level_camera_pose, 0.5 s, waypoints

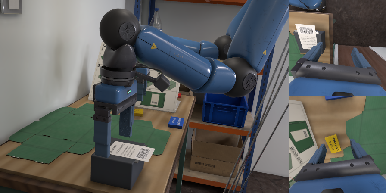R 8 329 1126, 1 100 0, -16 0 -99, 78. L -44 258 541, 0 100 0, -36 0 -93, 94. Base. Camera 437, 2 28 96, 100 -7 0
R502582532501600500484500401078 L489565385500600500464500407094 B500500500

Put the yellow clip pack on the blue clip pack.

R494591540500600500495500400078
